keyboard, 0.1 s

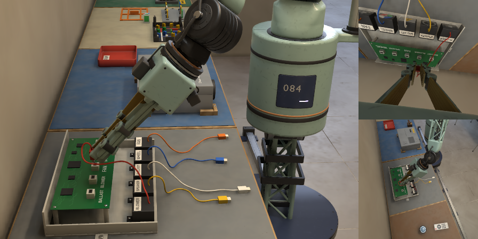R -154 519 937, -65 76 -4, 7 0 -100, 15. Base. Camera 648, 0 43 90, 100 -1 0

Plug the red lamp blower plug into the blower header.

> a1 f7 x15
